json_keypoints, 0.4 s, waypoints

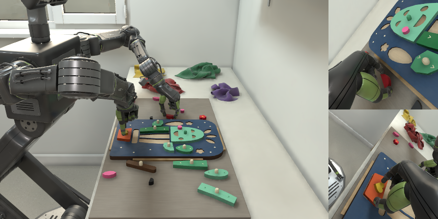R 295 24 867, 0 0 -100, -22 98 0, 22, tips 15 21 124, 15 73 125, 7 44 67, -10 41 60, -22 40 54. L 431 241 836, 0 0 -100, -99 16 0, 19, tips 15 -24 124, 15 -71 125, 6 -44 72, -10 -40 64, -22 -39 58. Base. Camera 646 -957 1433, -18 89 -43, 98 20 1
{"right": {"points": [295.5, 24.3, 987.1, 300.0, 3.5, 867.1, 290.7, 44.9, 867.1], "thumb": [14.7, 21.0, 124.3], "index": [15.3, 73.2, 125.3], "middle": [6.6, 43.6, 67.5], "ring": [-10.0, 40.8, 59.8], "little": [-21.9, 40.5, 54.0]}, "left": {"points": [431.3, 241.2, 955.7, 412.3, 244.6, 835.7, 450.4, 238.3, 835.7], "thumb": [15.2, -23.5, 124.3], "index": [15.0, -70.7, 124.9], "middle": [6.0, -43.5, 71.7], "ring": [-9.9, -40.2, 63.8], "little": [-21.6, -39.3, 57.6]}, "base": [0.0, 0.0, 0.000]}

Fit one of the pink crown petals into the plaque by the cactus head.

{"right": {"points": [302.8, -69.0, 993.8, 306.7, -90.1, 873.8, 298.7, -48.2, 873.8], "thumb": [14.8, 20.7, 124.4], "index": [15.2, 72.7, 125.4], "middle": [6.6, 43.8, 74.1], "ring": [-10.0, 40.4, 65.1], "little": [-21.0, 39.3, 59.0]}, "left": {"points": [439.6, 212.0, 993.1, 428.9, 217.1, 873.2, 450.7, 208.7, 873.1], "thumb": [15.3, -31.0, 122.9], "index": [15.3, -64.4, 123.6], "middle": [6.0, -43.5, 67.9], "ring": [-9.8, -40.2, 59.5], "little": [-20.7, -39.8, 54.8]}, "base": [0.0, -0.1, 0.000]}
